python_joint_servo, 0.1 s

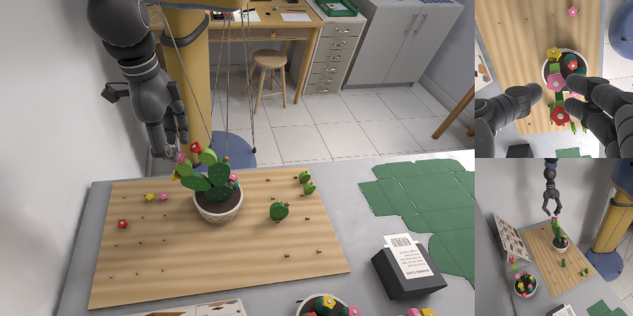R joints 130 39 99 122 53 10 6, 188 -779 330, 14 8 -99, -23 97 4, 25, tips 0 -24 177, 15 23 178, -15 23 178. Torso joints 894. Base. Camera 411 -1127 740, -15 65 -75, 96 28 4
arm.servo_j([2.272, 0.679, 1.725, 2.137, 0.930, 0.170, 0.104])
arm.gripper.move(0.025)
arm.move_thumb(0.000, -0.024, 0.177)
arm.move_index(0.015, 0.023, 0.178)
arm.move_middle(-0.015, 0.023, 0.178)
torso.move(0.894)
base.move(0.000, 0.000, 0.000)

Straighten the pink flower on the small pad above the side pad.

arm.servo_j([2.254, 0.708, 1.763, 2.120, 0.918, 0.153, 0.108])
arm.gripper.move(0.024)
arm.move_thumb(0.000, -0.024, 0.176)
